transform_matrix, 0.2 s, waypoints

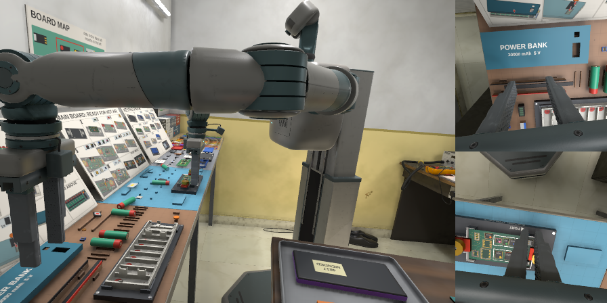R 442 6 36, 0 0 -100, 25 97 0, 11. L 726 483 96, 0 0 -100, -17 -99 0, 50. Base. Camera 533 894 352, -22 -95 -21, -97 21 7
right matrix: -0.968 0.251 0.000 0.442 0.251 0.968 -0.003 0.006 0.000 -0.003 -1.000 0.036; gripper: 0.011
left matrix: 0.985 -0.171 0.002 0.726 -0.171 -0.985 0.000 0.483 0.002 0.000 -1.000 0.096; gripper: 0.050
base: 0.000 0.000 0.000

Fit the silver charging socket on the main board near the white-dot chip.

right matrix: -0.968 0.251 -0.001 0.442 0.251 0.968 -0.002 0.006 0.000 -0.002 -1.000 0.038
left matrix: 0.985 -0.171 0.002 0.727 -0.171 -0.985 0.000 0.483 0.002 0.000 -1.000 0.096
